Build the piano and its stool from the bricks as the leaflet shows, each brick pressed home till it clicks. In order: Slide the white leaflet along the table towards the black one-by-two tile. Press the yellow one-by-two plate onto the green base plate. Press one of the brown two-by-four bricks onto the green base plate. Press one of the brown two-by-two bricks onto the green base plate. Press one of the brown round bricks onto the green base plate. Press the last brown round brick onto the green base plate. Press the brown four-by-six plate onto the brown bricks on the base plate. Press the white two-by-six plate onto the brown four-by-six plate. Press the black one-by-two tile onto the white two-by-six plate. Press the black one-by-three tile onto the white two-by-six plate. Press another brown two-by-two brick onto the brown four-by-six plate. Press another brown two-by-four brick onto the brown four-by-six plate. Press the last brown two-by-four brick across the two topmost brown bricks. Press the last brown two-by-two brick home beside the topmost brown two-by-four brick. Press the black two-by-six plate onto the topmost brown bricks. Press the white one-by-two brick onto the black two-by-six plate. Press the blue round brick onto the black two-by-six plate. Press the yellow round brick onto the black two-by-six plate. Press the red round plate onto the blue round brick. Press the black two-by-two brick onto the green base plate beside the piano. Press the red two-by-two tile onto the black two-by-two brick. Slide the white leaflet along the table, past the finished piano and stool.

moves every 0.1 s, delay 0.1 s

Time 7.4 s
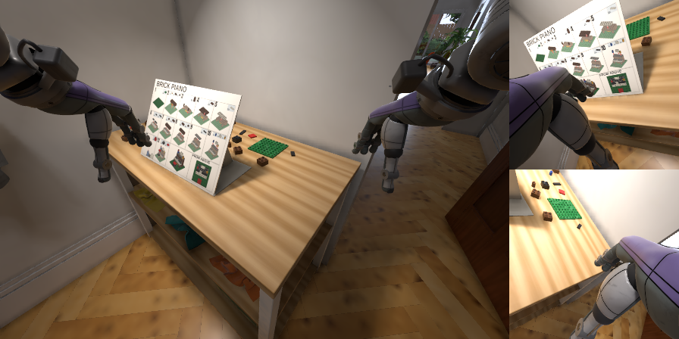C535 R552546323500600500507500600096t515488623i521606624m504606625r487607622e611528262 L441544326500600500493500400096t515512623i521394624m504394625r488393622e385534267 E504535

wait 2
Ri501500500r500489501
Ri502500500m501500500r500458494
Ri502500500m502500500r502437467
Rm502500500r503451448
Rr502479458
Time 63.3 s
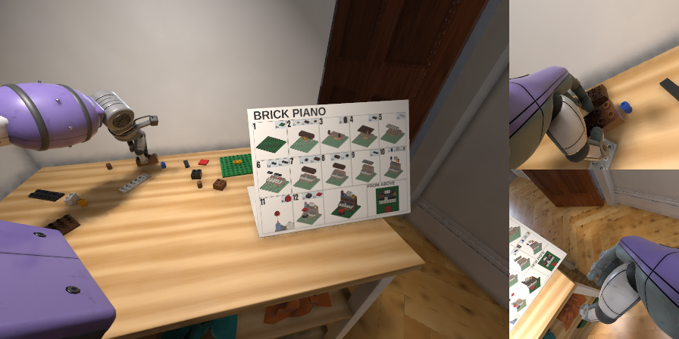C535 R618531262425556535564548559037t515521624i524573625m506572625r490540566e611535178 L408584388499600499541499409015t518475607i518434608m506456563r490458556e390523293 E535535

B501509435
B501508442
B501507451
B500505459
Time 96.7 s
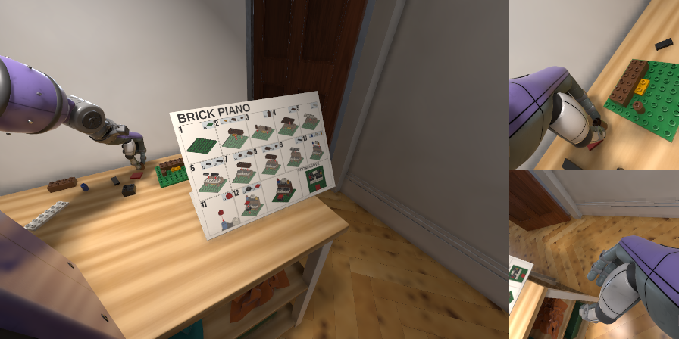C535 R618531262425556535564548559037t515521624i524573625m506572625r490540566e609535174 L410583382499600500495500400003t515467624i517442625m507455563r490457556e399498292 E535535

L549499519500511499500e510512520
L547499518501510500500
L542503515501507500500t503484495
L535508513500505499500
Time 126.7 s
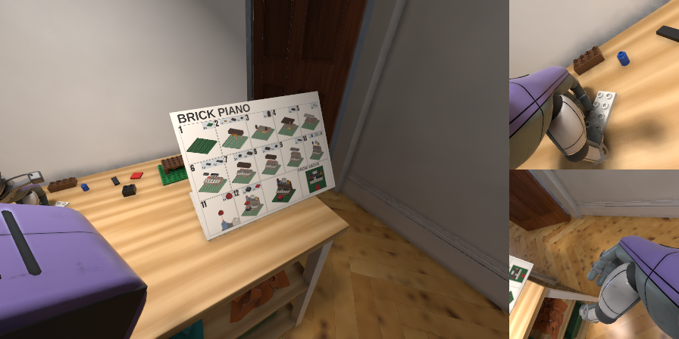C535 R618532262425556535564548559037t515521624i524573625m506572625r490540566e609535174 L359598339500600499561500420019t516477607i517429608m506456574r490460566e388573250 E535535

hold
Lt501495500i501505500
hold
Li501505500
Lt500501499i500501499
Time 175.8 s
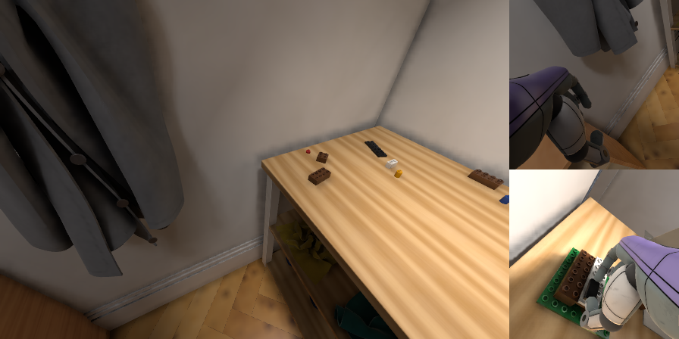C540 R686585275500600500546500411016t517525608i518566609m506545563r490543556e620518249 L387572229500600500500500400023t517480606i517426607m506457574r490460566e421568160 E500540

hold
hold
R500500500
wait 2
R500501500
R499502500500500501500
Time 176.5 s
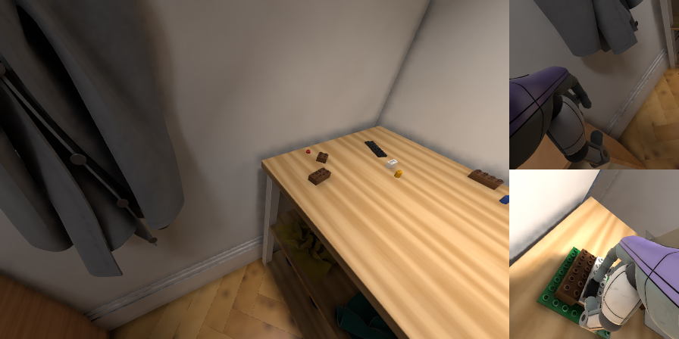C540 R686586275500600500546500411016t518525608i518566609m506545563r490543556e620518249 L387572229500600500500500400023t517480606i517426607m506457574r490460566e421568160 E500540

R499503500
R500504499
R500505498
R500504499
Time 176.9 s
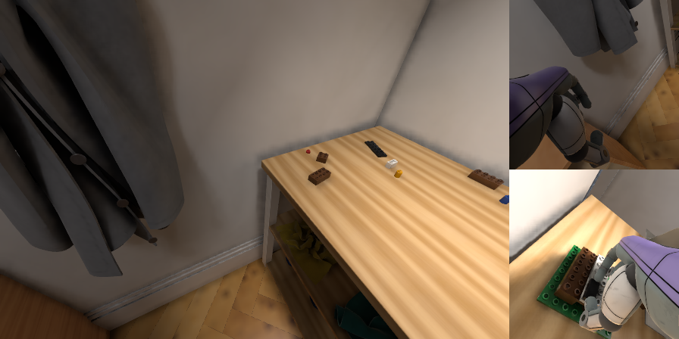C540 R686587275499600500546500411016t518525608i518566609m506545563r490543556e620519249 L387572229500600500500500400023t517480606i517426607m506457574r490460566e421568160 E500540

R500504500
R500505500
R500506500
R500506500
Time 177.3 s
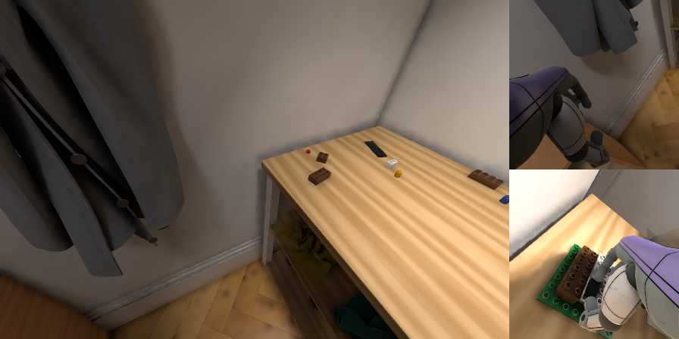C540 R686588275500600500546500411016t518525607i518566608m506545563r490543556e620519249 L387572229500600500500500400023t517480606i517426607m506457574r490460566e421568160 E500540

R500507500
R500508500
R501501500
hold
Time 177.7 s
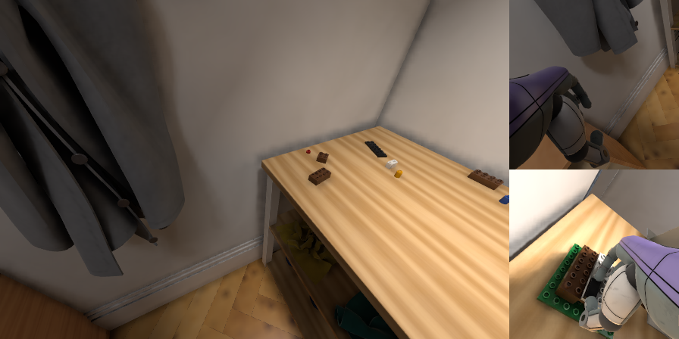C540 R686588275500600500546500411016t518525607i518567608m506545563r490543556e620520250 L387572229500600500500500400023t517480606i517426607m506457574r490460566e422568160 E500540

hold
hold
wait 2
R500500499t499506497i501493497
R500499500t500502499i500498499
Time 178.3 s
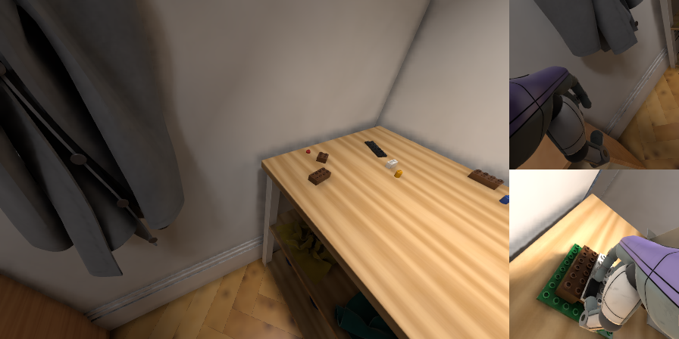C540 R686588275499600500546500411016t518525607i518566608m506545563r490543556e620519250 L387572229500600500500500400023t517480606i517426607m506457574r490460566e421568160 E500540

Rt500499500i500501500
R500498501t500498500
R500498500t500497500i500502500
R500497500i499504500m500499504r500499503
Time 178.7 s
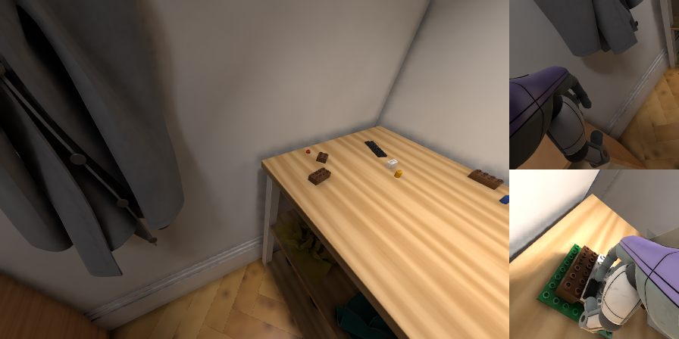C540 R686588275499600500546500411018t518523607i518567608m506545563r490543556e620519250 L387572229500600500500500400023t517480606i517426607m506457574r490460566e421568160 E500540

R500497500t499500500m500500506r500499505
R500497500t499501499m500500506r500499505
Rm500500506r500499505
Rm500499505r500499505
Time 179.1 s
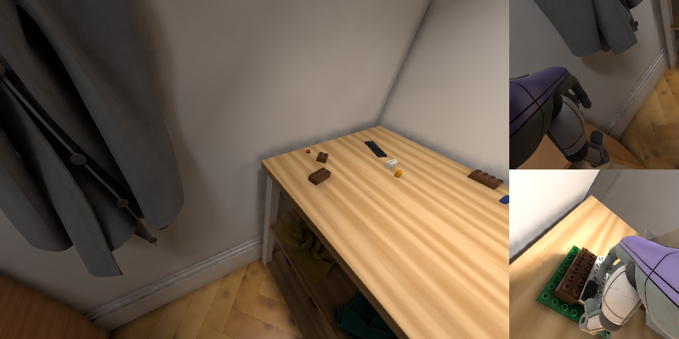C540 R686586275499600500546500411020t517523607i517571608m506545569r490541561e620519249 L387572229500600500500500400023t517480606i517426607m506457574r490460566e421568160 E500540

Rm500499504r500499504
hold
Rt500503500i500497500
R500499500t501505500i501494500
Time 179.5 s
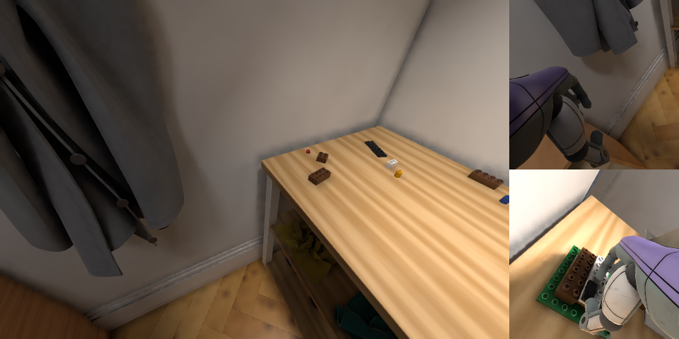C540 R686587275499600500546500411019t517523606i517571608m506544574r490540566e620518249 L387572229500600500500500400023t517480606i517426607m506457574r490460566e421568160 E500540

hold
R500499501i501494500
Ri500494500
Rt500502500i500494500
